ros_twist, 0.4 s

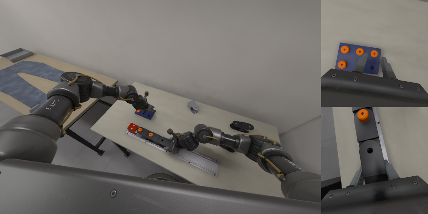R 371 -10 36, 16 48 -86, 95 -31 1, 52. L 618 151 71, 45 -18 -88, -37 -93 0, 39. Base. Camera 124 9 745, 61 7 -79, 12 -99 0

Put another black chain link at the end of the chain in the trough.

right_twist: {linear: {x: 0.000, y: -0.001, z: 0.002}, angular: {x: 0.00, y: 0.00, z: 0.00}}
right_gripper: {position: 0.074}
left_twist: {linear: {x: 0.010, y: -0.004, z: -0.025}, angular: {x: 0.00, y: 0.00, z: 0.00}}
left_gripper: {position: 0.039}
cmd_vel: {linear: {x: 0.000, y: 0.000}, angular: {z: 0.000}}
